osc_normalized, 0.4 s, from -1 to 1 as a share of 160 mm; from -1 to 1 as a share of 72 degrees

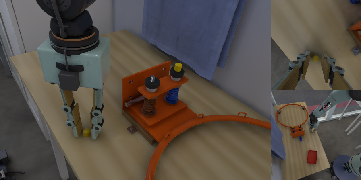R 634 509 28, 0 0 -100, 70 71 0, 33. Camera 1007 358 465, -61 50 -62, 60 80 5

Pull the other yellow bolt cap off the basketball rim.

[0.005, 0.022, 0.294, 0.000, 0.001, -0.028, 0.62]
